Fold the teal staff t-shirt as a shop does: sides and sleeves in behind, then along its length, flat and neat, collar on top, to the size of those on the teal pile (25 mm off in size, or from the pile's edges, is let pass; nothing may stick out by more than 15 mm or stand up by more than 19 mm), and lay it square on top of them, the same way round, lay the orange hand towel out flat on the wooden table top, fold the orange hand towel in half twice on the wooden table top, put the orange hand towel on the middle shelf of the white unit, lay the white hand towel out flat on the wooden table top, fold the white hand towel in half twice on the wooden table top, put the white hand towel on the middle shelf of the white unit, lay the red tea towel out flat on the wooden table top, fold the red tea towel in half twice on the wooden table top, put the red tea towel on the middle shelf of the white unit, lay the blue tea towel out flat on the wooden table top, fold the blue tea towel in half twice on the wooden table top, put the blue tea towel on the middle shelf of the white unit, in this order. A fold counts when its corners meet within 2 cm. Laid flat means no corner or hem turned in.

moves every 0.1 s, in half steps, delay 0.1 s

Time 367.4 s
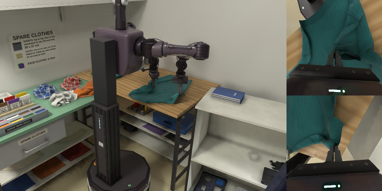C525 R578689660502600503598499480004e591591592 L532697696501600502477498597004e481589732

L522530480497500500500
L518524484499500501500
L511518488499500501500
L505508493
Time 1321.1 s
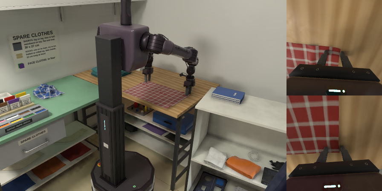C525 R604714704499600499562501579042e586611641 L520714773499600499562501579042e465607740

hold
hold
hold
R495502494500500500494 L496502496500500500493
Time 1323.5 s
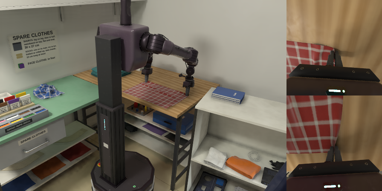C525 R601714700496600495562506578004e586611639 L517714769496600495562506578003e464608740

hold
hold
hold
R496492493 L495492494
R495482491503500500500 L493480493503500497500
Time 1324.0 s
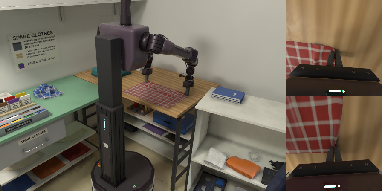C525 R601714700496600495562506578003e587611639 L517714769496600495562506578003e463607741

R492466491509500498500 L492466491505500493500
R488456487510500496500 L488456487505500493500
R487452482507500496500 L485452484505500493500
R487456482506500498500 L485456484505500493500
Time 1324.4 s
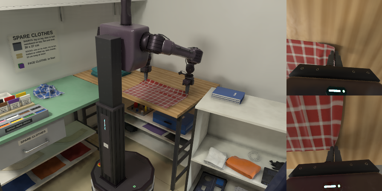C525 R599704697499600502562499579003e593608628 L515704766502600500562499579003e451602745

R485458484507500499500 L485458484505500493500
R484460479506500498500e516480464 L484460479503500495500
R482460476507500496500e515482463 L482462476503500495500
R480462475507500496500e512484462 L480464475505500493500
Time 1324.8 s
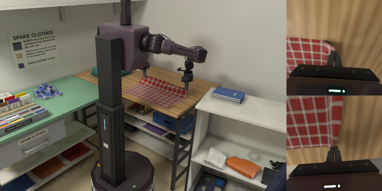C525 R596696693501600507562493578003e597604618 L511696762507600503562494578003e440599747

R478466472506500498500 L479464473505500493500
R476468473506500498500 L478466472505500493500
R475470472507500496500 L476472470505500493500e463482501
R475474469507500496500 L475476469504500496500e465484499
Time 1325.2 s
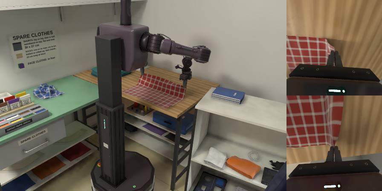C525 R591690687504599512562488578003e599601609 L507690756511599506561488578003e430595747

R475480466506500498500 L474480467504502496500
R472486466507498499500 L472486466503502495500
R471490464507498499500 L471488464503500495500
R470490463506500498500 L470490463503500495500
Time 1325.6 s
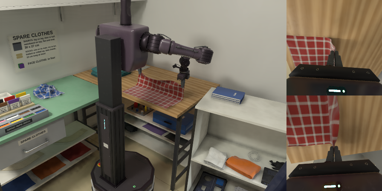C525 R585686680505598517561483578003e599599599 L501686749515598509561483577003e421594746

R471492461506500498500 L470492463505500493500
R471496464506500498500 L470496463505500493500
R470500463506500498500 L470502463504500496500
R470506463506500498500 L471506461504500496500
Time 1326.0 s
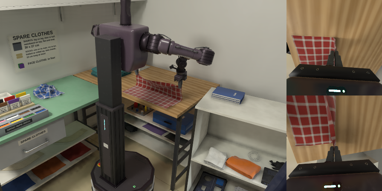C525 R578686671508597522560478576003e598599590 L494686740520597513560477577003e412594743

R471512464507500496500 L472510463503500495500
R471516464507500496500 L471514464503502495500
R472516466506500498500 L472518466503502495500
R474518467506498498500 L474520467503500495500
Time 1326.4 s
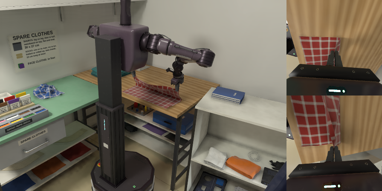C525 R572689664510596527560473575003e596598581 L488689732524596516560473575003e404595740

R476524470506498498500 L473524470504500496500
R478528472506500498500 L476528473504500496500
R478532472504500499500 L479532473503500495500
R479534473504498499500 L480534472503502495500
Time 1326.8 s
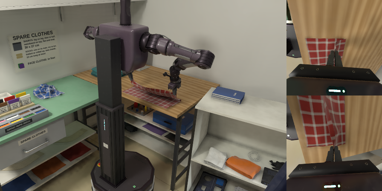C525 R567696658511595530559469575003e594599575 L483696727527595518559469575003e399597737

R480536475506500498500 L480536475503502495500
R482536476506500498500 L482536476503500495500e493506493
R483536478506500498500 L481536479504500496500
R484536479506500498500 L484536482504500496500
